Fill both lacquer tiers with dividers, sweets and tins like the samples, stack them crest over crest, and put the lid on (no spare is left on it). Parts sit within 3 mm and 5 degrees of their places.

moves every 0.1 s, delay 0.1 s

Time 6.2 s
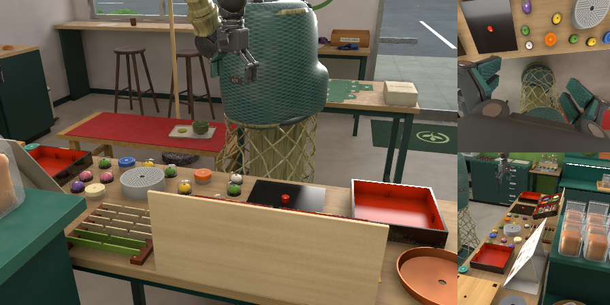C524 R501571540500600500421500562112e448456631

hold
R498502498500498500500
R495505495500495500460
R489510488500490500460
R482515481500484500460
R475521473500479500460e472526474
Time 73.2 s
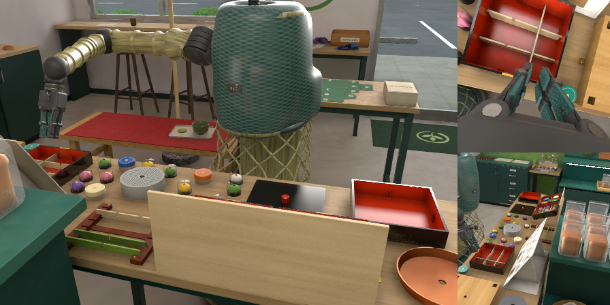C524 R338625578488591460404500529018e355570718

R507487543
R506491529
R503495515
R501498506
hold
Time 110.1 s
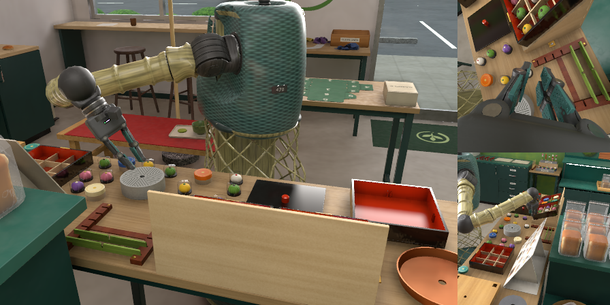C524 R437608479553584490428538442022e355593588

R538498485500492499500e505477466
R537498486501493500500e506473466
R535498487501493500500e506470469
R530499488500494500500e508469471
R526499489500495501500e509468474
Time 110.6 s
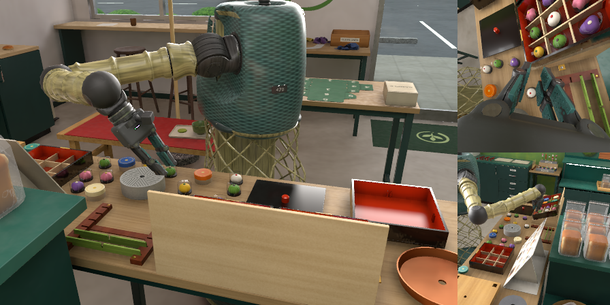C524 R458607471555583500438540432022e358578568

R524499490501495501500e510466473
R521500489501496502500
R517500489500497503500e512462479
R514499490500497503500e512458482
R511496490499498503500e514454484
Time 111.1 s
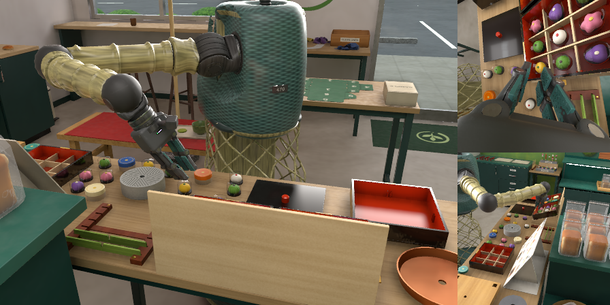C524 R469607465552585506443540428022e364560555

R508497490499500504500e514456488
R503497491499500505500e514460490
R500498493499499505500e514461492
R499501496498497505500e516460493
R499504500498495505500e517460495
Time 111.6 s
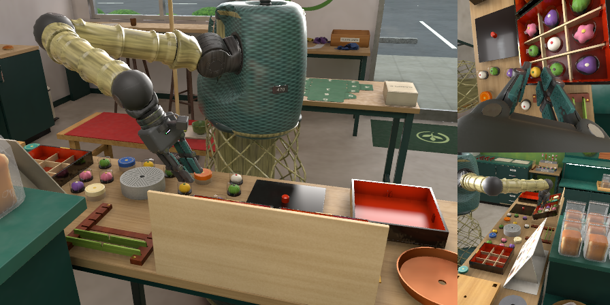C524 R473606460545589506442535426022e371536548

R498504503498495506500e517461497
R496503503498495506500e519459498
R493502502498495506500e520460499
R489501502498496506500e519462502
R486501502497497506500e519463504
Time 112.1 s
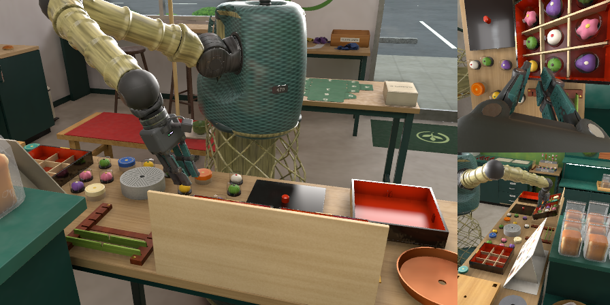C524 R470608460536593506446526420022e381515546

R485500503497497506500e520464505
R484499504498496506500e520466505
R484498504498495505500e521468505
R483499505498494505500e522469504
R482499506499494505500e522471504
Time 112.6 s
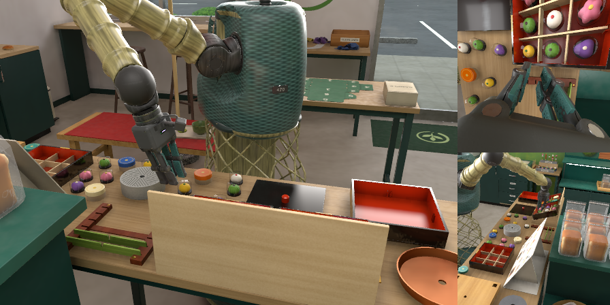C524 R462609461526596504450517415022e391497549

R482497507499494505500e522472504
R482497507499494505500e521474505
R482496507499494505500e522476505
R482495506499495505500e522477505
R483494505499496505500e521478506
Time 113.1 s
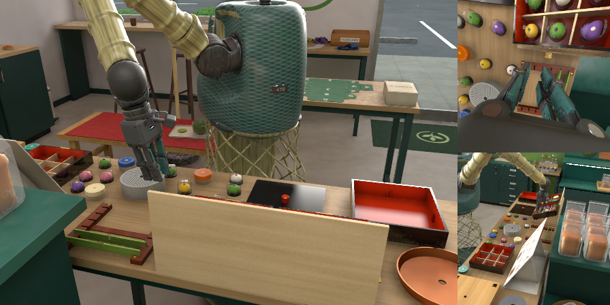C524 R452608465517598504458511410022e402482552

R483493505499496504500e520480506
R483492505499496504500e519482506
R483492505499496504500e518482506
R484492505499496504500e518484506
R485492504499497504500e517486506
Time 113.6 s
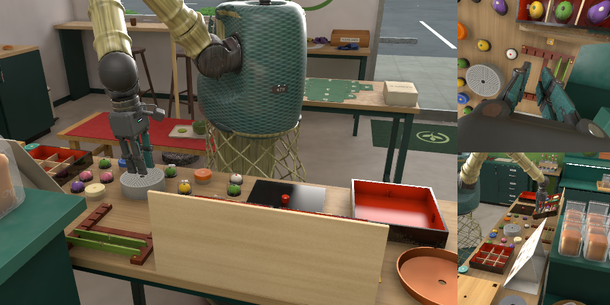C524 R442604467510599503465506407022e412472556

R487492504499498503500e516487505
R488492504499498503500e514488505
R488493504499498503500e513489505
R489493504499498502500e512491504
R491493503499498502500e511491504
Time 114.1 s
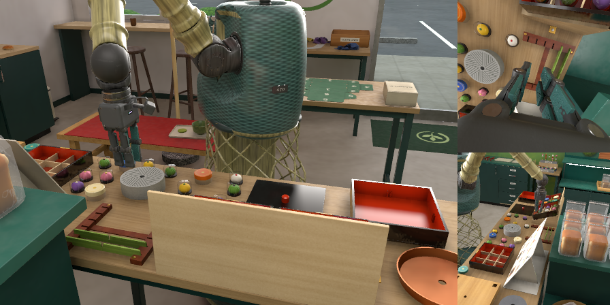C524 R435601469504600501469503405022e419465559

R492494503e510493503
R493495503500499502500
R494496502500499502500
R496497502e506496502
R497497501499499501500
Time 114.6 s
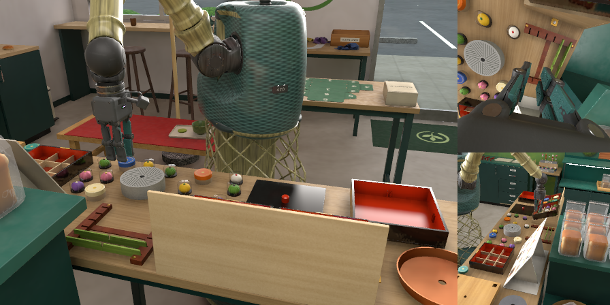C524 R431598471501600501471501404022e424462561

hold
R500498500
hold
R500500500
hold
